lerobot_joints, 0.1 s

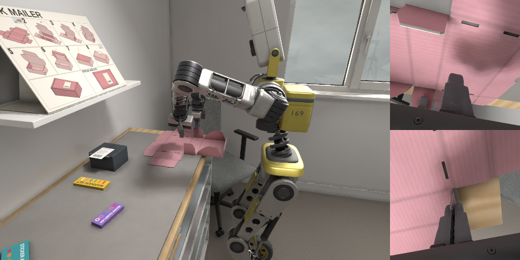R joints 58 43 -64 116 -110 103 66, 385 -162 58, 1 -1 -100, 0 -100 1, 2. L joints 113 18 -128 102 -65 33 157, 432 -12 88, 7 -41 -91, 100 3 7, 0. Torso joints 431. Base. Camera 136 1031 543, 20 -91 -37, -98 -22 1
{"right_j1.pos": 58.3, "right_j2.pos": 42.6, "right_j3.pos": -64.1, "right_j4.pos": 116.0, "right_j5.pos": -109.9, "right_j6.pos": 102.7, "right_j7.pos": 65.6, "right_grip.pos": 2, "left_j1.pos": 113.2, "left_j2.pos": 18.2, "left_j3.pos": -127.9, "left_j4.pos": 102.2, "left_j5.pos": -64.8, "left_j6.pos": 33.4, "left_j7.pos": 157.0, "left_grip.pos": 0, "t1.pos": 431.1, "forward.pos": 0.0, "left.pos": 0.0, "turn_left.pos": 0.0}

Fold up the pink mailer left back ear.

{"right_j1.pos": 61.4, "right_j2.pos": 38.7, "right_j3.pos": -70.4, "right_j4.pos": 119.9, "right_j5.pos": -108.8, "right_j6.pos": 101.4, "right_j7.pos": 75.3, "right_grip.pos": 0, "left_j1.pos": 114.3, "left_j2.pos": 20.4, "left_j3.pos": -129.7, "left_j4.pos": 104.7, "left_j5.pos": -66.4, "left_j6.pos": 32.0, "left_j7.pos": 157.5, "left_grip.pos": 0, "t1.pos": 431.1, "forward.pos": 0.1, "left.pos": 0.0, "turn_left.pos": 0.0}
